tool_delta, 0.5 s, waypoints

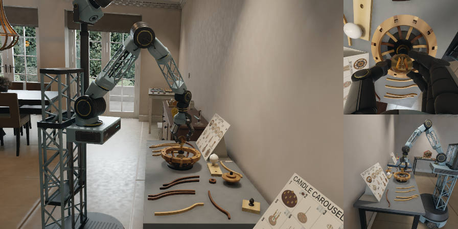R 96 491 1679, 5 100 2, -96 6 -26, 50, tips 0 -34 176, 30 27 177, 0 39 179, -30 27 177. Base. Camera 674, 1 20 98, 100 -5 0

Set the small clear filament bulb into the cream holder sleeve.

R499501505501500500485t500508498i500500500m500485497r500499500 B500500500
